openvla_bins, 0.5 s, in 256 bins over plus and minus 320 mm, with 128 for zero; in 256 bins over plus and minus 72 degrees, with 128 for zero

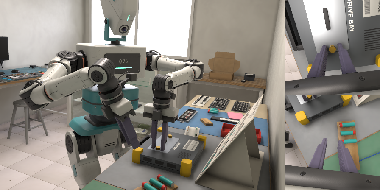R -32 152 829, 32 85 42, 51 23 -83, 28. L 64 206 1031, -5 97 23, 90 15 -42, 28. Base. Camera 492, 5 -97 -23

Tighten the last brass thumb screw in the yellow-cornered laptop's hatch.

128 128 128 128 128 128 56 128 128 128 131 78 116 55 128 128 128
